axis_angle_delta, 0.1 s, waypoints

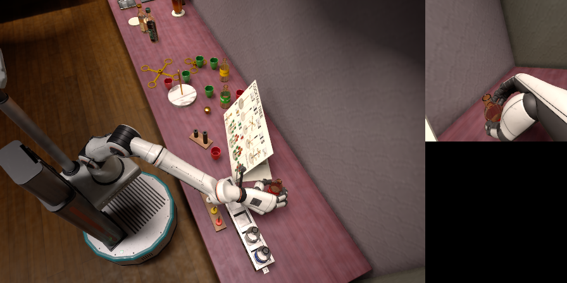R 477 -736 106, 80 0 -60, 0 -100 0, 49, tips 22 32 176, 34 102 178, 9 103 178, -14 57 91, -30 56 82. Base. Camera -50 -840 1235, 40 35 -85, 65 -76 -1

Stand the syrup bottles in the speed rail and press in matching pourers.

position: 0.0 0.0 0.4; rotation: -0.20 -0.34 -0.92 0.4; gripper: 3.3; thumb: 0.1 2.2 -0.4; index: -0.1 -1.2 -0.2; middle: 0.0 -1.3 -0.3; ring: 0.0 0.0 -0.5; little: 0.1 0.1 -0.5
base: 0.0 0.1 0.0
